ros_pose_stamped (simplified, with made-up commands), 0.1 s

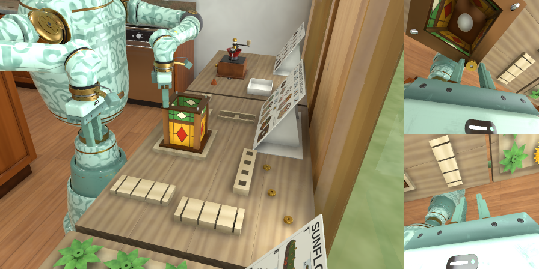R 299 -406 1043, 0 1 -100, 0 -100 -1, 24. L 357 -43 998, 1 0 -100, 35 -94 1, 33. Base. Camera 736 -993 1468, -21 83 -51, 97 26 3
right_pose: {position: {x: 0.2989, y: -0.4056, z: 1.0427}, orientation: {x: -1.000, y: 0.001, z: -0.001, w: 0.005}}
right_gripper: {position: 0.0237}
left_pose: {position: {x: 0.3575, y: -0.0431, z: 0.9982}, orientation: {x: 0.984, y: 0.176, z: 0.006, w: 0.002}}
left_gripper: {position: 0.0331}
base: {forward: 0.0000, left: 0.0000, turn_left: 0.000}

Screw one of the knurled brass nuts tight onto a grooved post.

right_pose: {position: {x: 0.2989, y: -0.4055, z: 1.0430}, orientation: {x: -1.000, y: 0.001, z: -0.001, w: 0.005}}
left_pose: {position: {x: 0.3576, y: -0.0435, z: 0.9988}, orientation: {x: 0.914, y: 0.405, z: 0.005, w: 0.007}}
